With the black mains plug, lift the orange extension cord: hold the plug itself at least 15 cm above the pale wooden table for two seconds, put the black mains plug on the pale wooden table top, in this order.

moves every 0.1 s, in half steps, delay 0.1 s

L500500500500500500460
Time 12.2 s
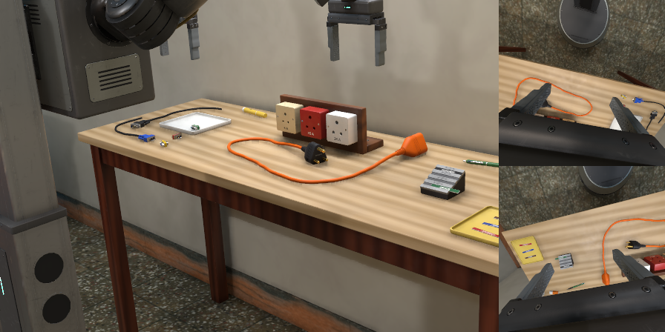C519 R551578626500600500433500574110e530485570 L452578683500600500433500574110e414485727

L512506500498494499460
L531518503498486496460
L556532505495476492460
L580544508495466490464
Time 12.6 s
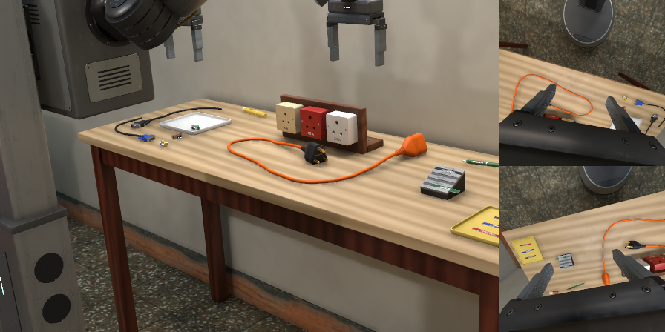C519 R551578625500600500433500574110e530485570 L459582683503600498426503567079e418489727

L593550509493460489500
R500500500 L598554510491458487500
L598554510492456486500
L596552509494456487500
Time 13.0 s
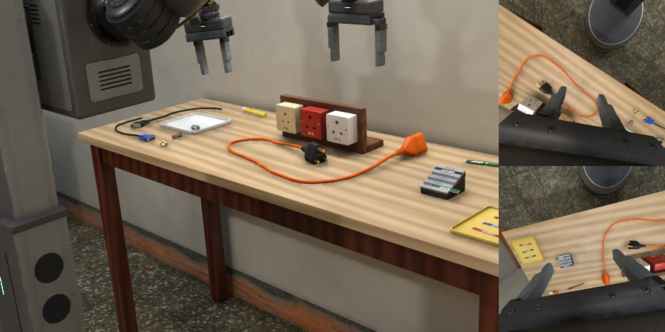C519 R551578626500600500433500574110e530485570 L479593685512599495410513541057e427502727

L596552509494458487500
L595554510492458486500
L595556510492458486500
L592560511492458486500
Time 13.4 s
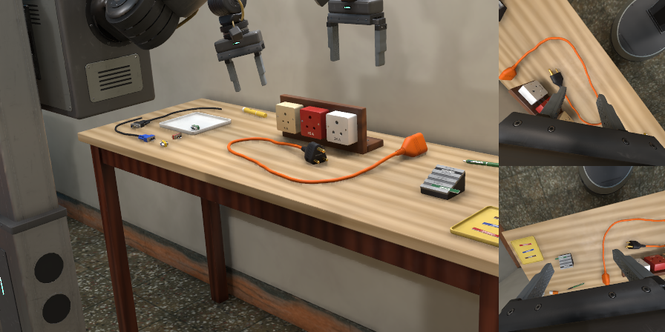C519 R551578625500600500433500574110e530485570 L499605687521598494403522511057e436515723

L590564512494456487500
L585566511494456487500
L580572508493458484500
L570580509493458484500
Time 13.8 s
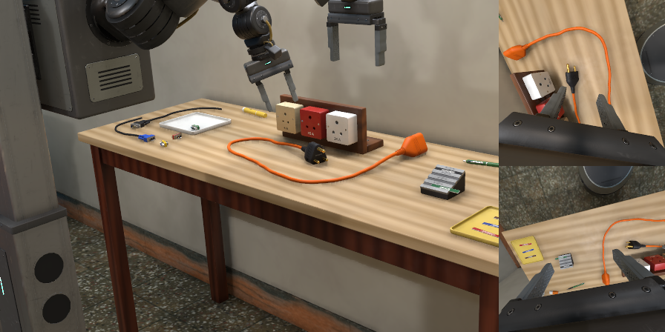C519 R551578625500600500433500574110e530485570 L517619689531595498407530480057e444530715

L552576507494462487500
L530564505496470491500
L513540501497482493500
L504516500
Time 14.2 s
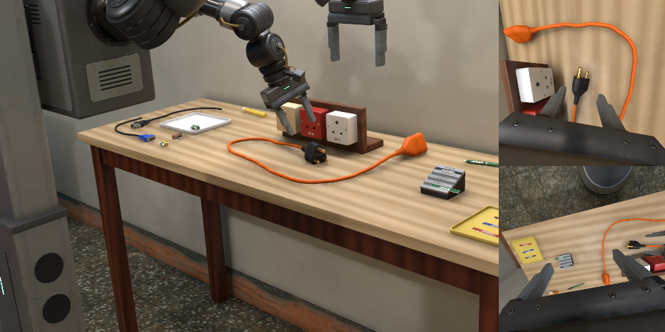C519 R551578626500600500433500574110e530485570 L525632690537593502416535459057e447543710

hold
hold
L500502500
L505514503
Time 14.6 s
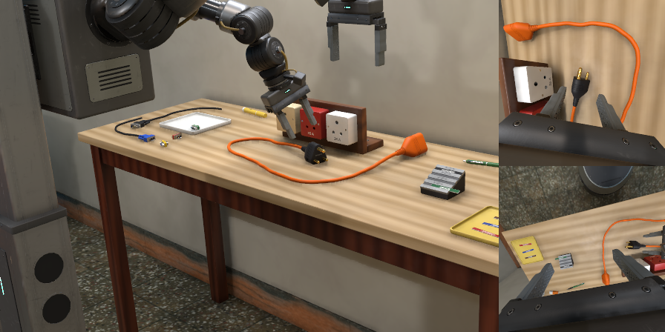C519 R551578626500600500433500574110e530485570 L525633690538593502416535459057e446544711

L508528505
L515542507
L518552509
L520556510
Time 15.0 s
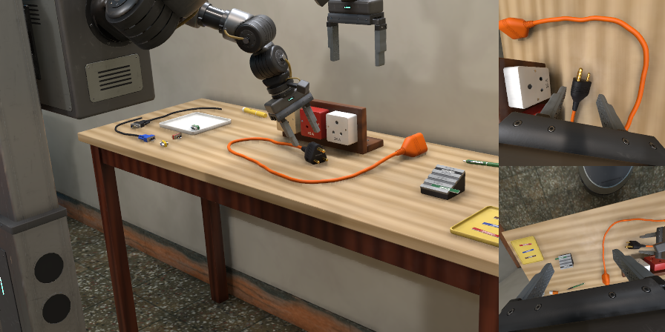C519 R551578626500600500433500574110e530485570 L528641691538593502416535459057e448550706

L518552509
L513540506
L507526504501500498460
L505512503501500498460
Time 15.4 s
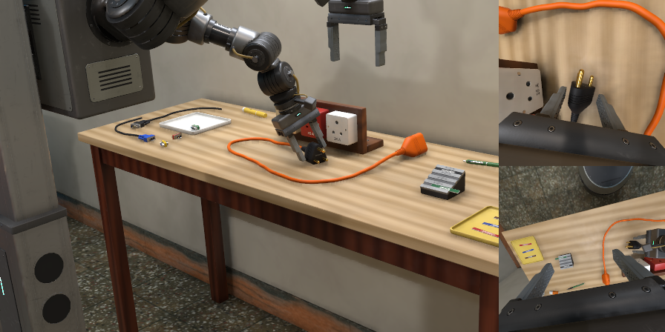C519 R551578625500600500433500574110e530485570 L531650693538593502416535459057e449558700

L502506501500500500460
L500502500500500500460
L500502500500500500490
L500502500500500500490
L500502500500500500490
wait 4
L500482500
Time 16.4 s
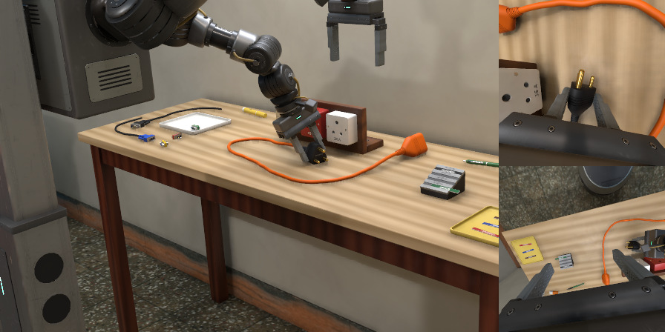C519 R551578625500600500433500574110e530485570 L531651693538592502416536459045e449558699

L500456500
L499424502
L498400499
L500388500
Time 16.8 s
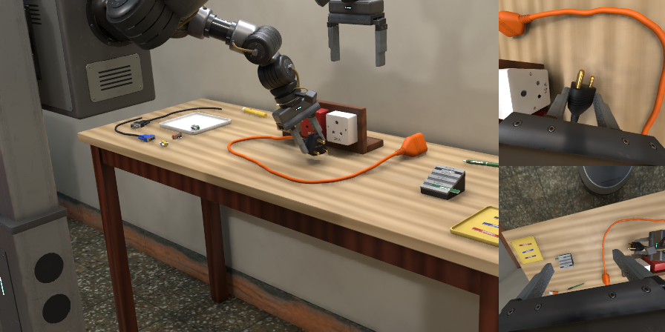C519 R551578626500600500433500574110e530485570 L531640693538592502416536459045e449548705

L500388500
L499390502
L500392500
L498410499
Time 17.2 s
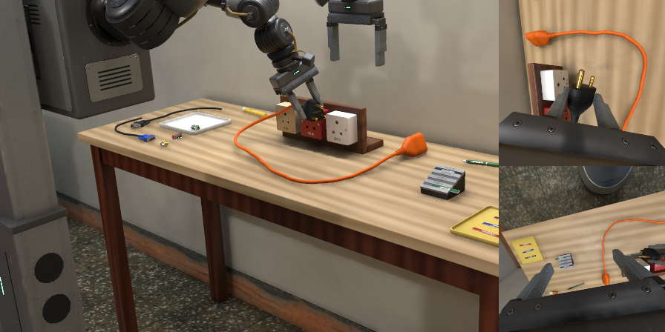C519 R551578626500600500433500574110e530485570 L531616693539592502416536459045e448531708

L498432499
L498462499
L500486500
hold
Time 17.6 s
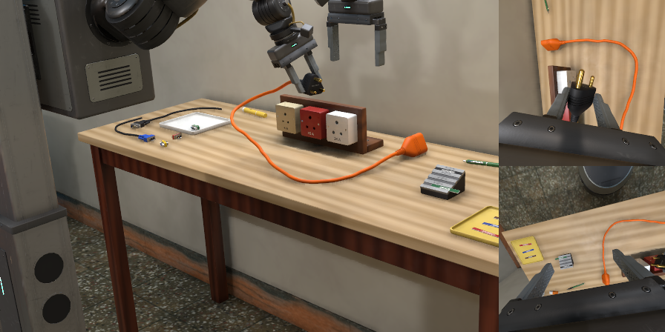C519 R551578625500600500433500574110e530485570 L531605693538592502416536459045e447525708

hold
hold
hold
hold
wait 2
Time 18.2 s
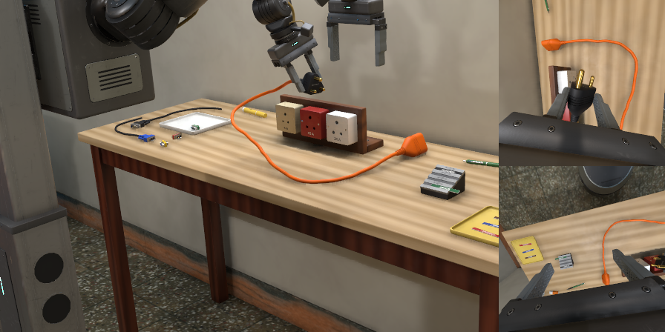C519 R551578626500600500433500574110e530485570 L531605693538592502416536459045e447525708

hold
hold
L497498501502500501500
hold
L500498500
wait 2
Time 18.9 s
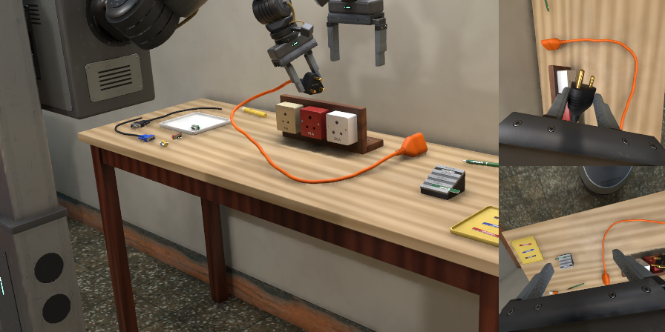C519 R551578626500600500433500574110e530485570 L531605693538593502416535459045e447525708

hold
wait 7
L498520499
L498546499
L500576500
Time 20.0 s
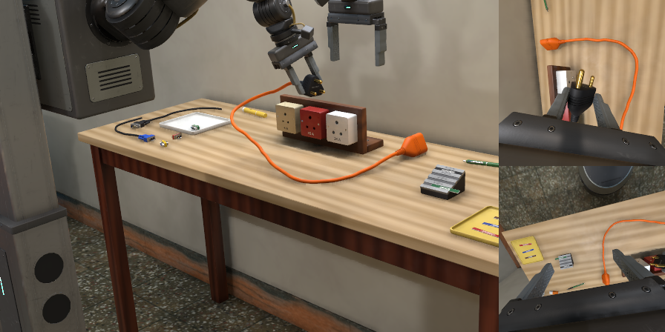C519 R551578625500600500433500574110e530485570 L531609693538593502416535459045e448528708

L501594503
L500602500
L498604499
L497604501
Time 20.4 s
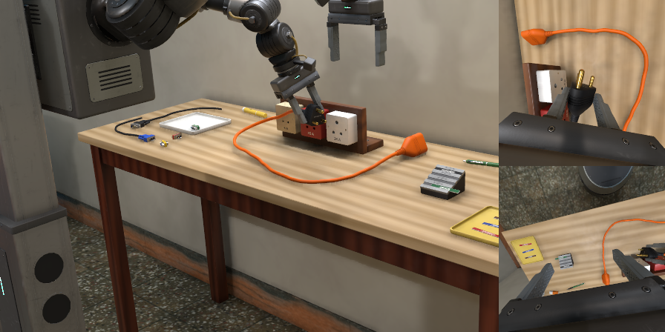C519 R551578626500600500433500574110e530485570 L531631693537593502416535459045e449543705

L499600502
L500578500
L498556499
L498532499
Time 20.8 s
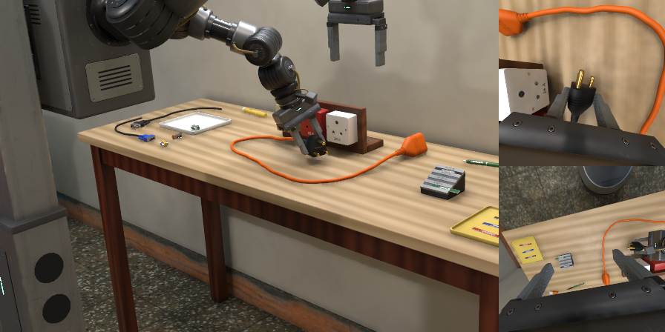C519 R551578626500600500433500574110e530485570 L531648693538593502416535459045e450556700

L498518499
L499508502
hold
hold
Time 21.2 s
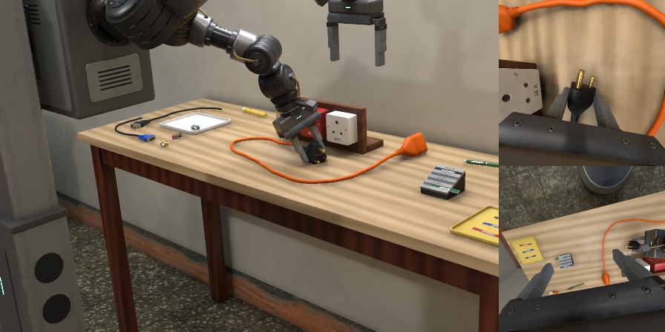C519 R551578625500600500433500574110e530485570 L531651693538593502416535459045e450558698

L500500500500498500514
L500500500500498500512
L500500500500500500500
hold
L498498499500500500540
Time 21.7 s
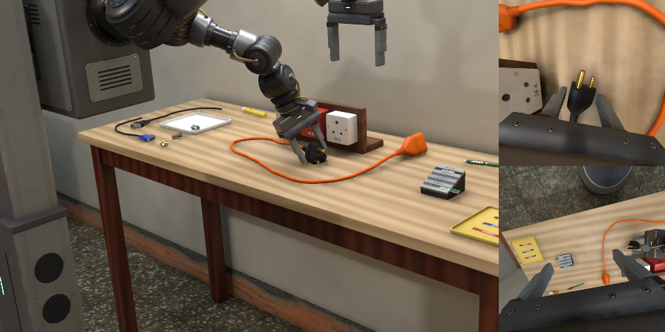C519 R551578625500600500433500574110e530485570 L531651693538593502416535459057e450558698

L492480497500500500540
L487458494500500500540
L481430493500500500538
L479410489
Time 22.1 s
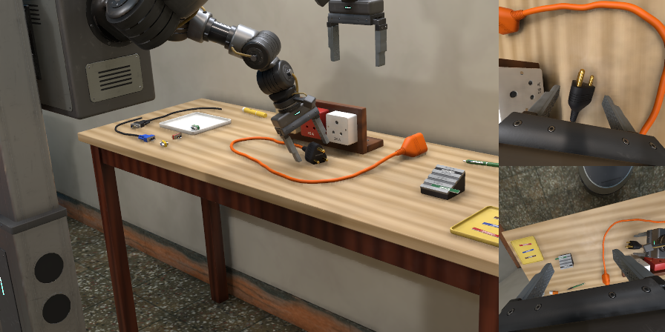C519 R551578625500600500433500574110e530485570 L529645692538592502416536459094e448551705

L484396492
L492400495
L497416498
L498442499
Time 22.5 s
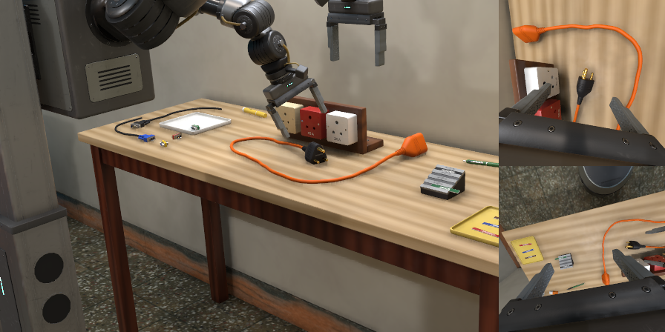C519 R551578625500600500433500574110e530485570 L526624691538592503416536459110e447536711

L500468500
L500490500
hold
hold
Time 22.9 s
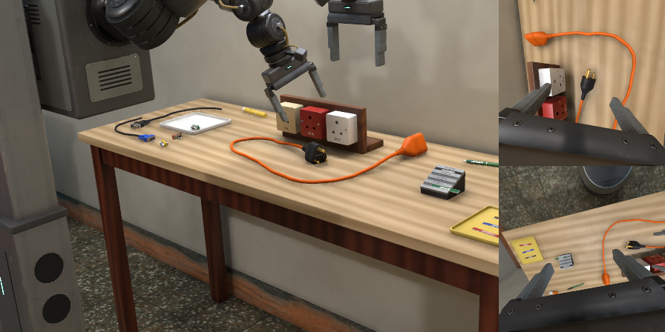C519 R551578625500600500433500574110e530485570 L526618691538592502416535459110e446533711

hold
hold
hold
hold
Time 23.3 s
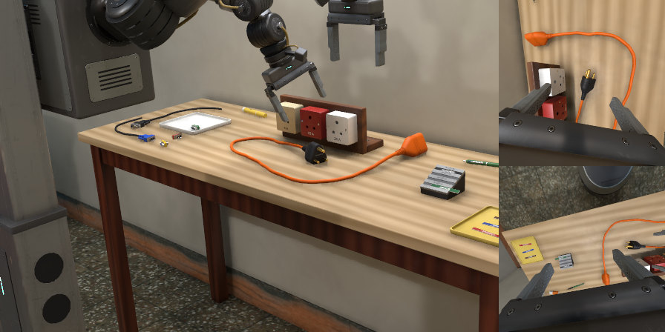C519 R551578625500600500433500574110e530485570 L526618691538593502416535459110e446533711

hold
hold
hold
hold
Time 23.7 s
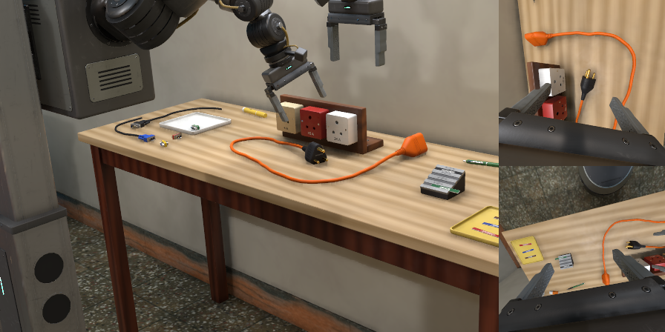C519 R551578625500600500433500574110e530485570 L526618691538593502416535459110e446533711

hold
hold
hold
hold
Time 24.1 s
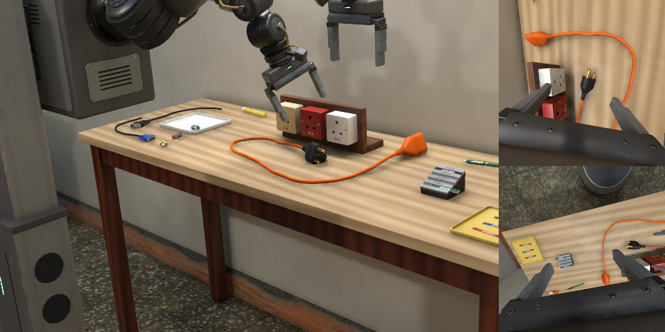C519 R551578626500600500433500574110e530485570 L526618691538593502416535459110e446533711

done
